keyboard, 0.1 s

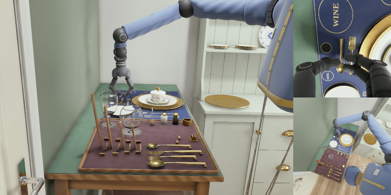R -134 461 1600, 5 100 0, 100 -5 -2, 8, tips 0 -17 159, 15 14 160, -15 13 160. Base. Camera 510, 1 28 96, 100 -3 0

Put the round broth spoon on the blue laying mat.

> d6 r16 s15 e2 z12
